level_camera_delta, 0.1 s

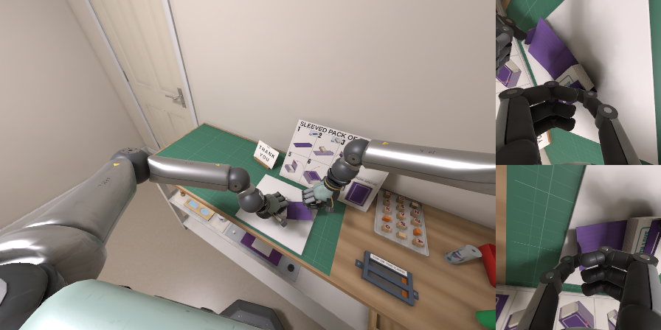R 276 608 371, -14 99 2, -98 -14 16, 0, tips 0 1 145, 23 11 108, 0 12 109, -23 11 108. L 116 617 356, 45 83 32, -68 55 -48, 0, tips 0 0 145, 23 -11 108, 0 -12 109, -23 -11 108. Base. Camera 670, 0 70 71, 100 0 0

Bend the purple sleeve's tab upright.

R503514500t500501500i500500500m500500500r500500500 L499507499499501501507t500513505i500500500m500500500r500500500
